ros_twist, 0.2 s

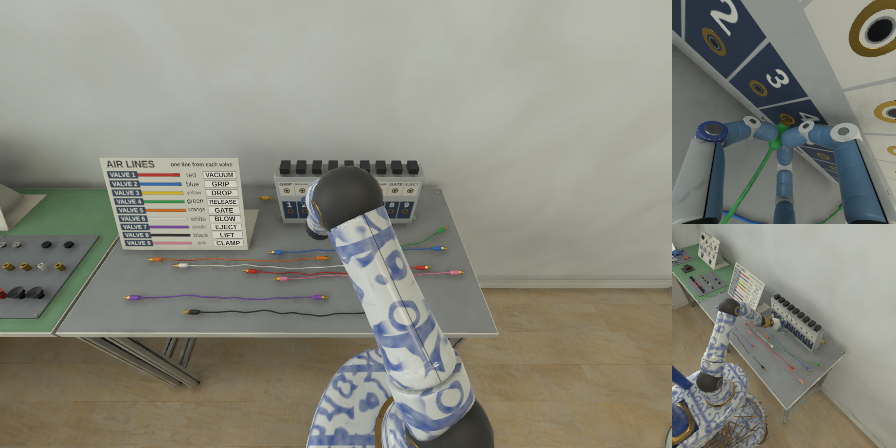R 672 157 919, 77 -14 -63, 14 -92 38, 7, tips 0 -16 132, 6 3 128, -10 7 133. Base. Head 0 48. Camera 19 151 1595, 67 0 -74, 0 -100 0

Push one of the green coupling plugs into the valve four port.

twist: {linear: {x: -0.026, y: -0.003, z: -0.005}, angular: {x: -0.05, y: -0.39, z: 0.13}}
gripper: {position: 0.010}
thumb: {thumb_x: 0.000, thumb_y: -0.010, thumb_z: 0.005}
index: {index_x: 0.005, index_y: 0.002, index_z: 0.000}
middle: {middle_x: -0.010, middle_y: 0.013, middle_z: 0.008}
cmd_vel: {linear: {x: 0.000, y: 0.000}, angular: {z: 0.00}}
head: {pan: 0.00, tilt: 0.00}
